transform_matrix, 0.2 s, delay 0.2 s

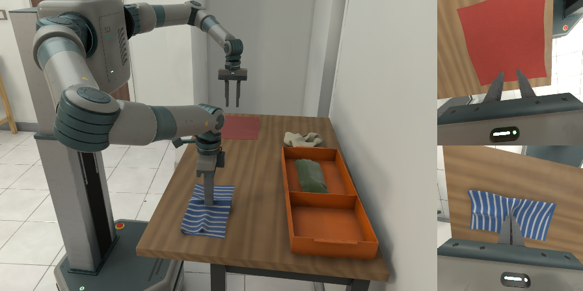R 493 -312 33, -1 0 -100, -3 100 0, 2. L 487 389 82, 0 -5 -100, -100 0 0, 36. Base. Camera 639 -1117 625, -13 88 -45, 99 14 -1
right matrix: -0.999 -0.032 -0.008 0.493 -0.032 0.999 0.001 -0.312 0.008 0.001 -1.000 0.033; gripper: 0.002
left matrix: -0.001 -1.000 0.000 0.487 -0.999 0.001 -0.050 0.389 0.050 0.000 -0.999 0.082; gripper: 0.036
base: 0.000 0.000 0.000

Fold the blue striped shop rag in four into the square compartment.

right matrix: -0.999 -0.032 -0.011 0.492 -0.032 0.999 0.001 -0.312 0.011 0.001 -1.000 0.045; gripper: 0.001
